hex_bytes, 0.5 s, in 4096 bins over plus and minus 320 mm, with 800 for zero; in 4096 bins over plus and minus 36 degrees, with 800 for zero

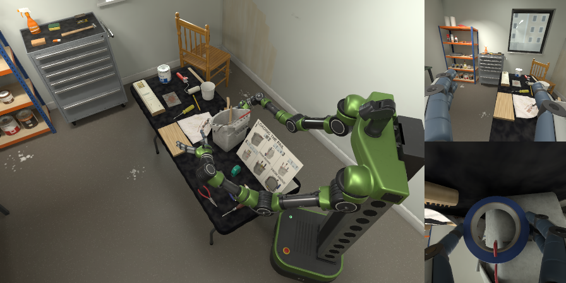R 158 1492 1464, -60 57 -56, 68 0 -73, 100, tips 0 -59 145, 12 58 147, -12 58 147. L -118 1120 958, -62 2 79, 79 4 62, 126, tips 0 75 145, 12 -74 147, -12 -74 147. Base. Camera 1565, 0 77 64, 100 1 0

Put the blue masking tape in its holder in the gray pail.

81B801819800800800542800800800800800800800800800800800800800800800000800800800800800800800800800800800800
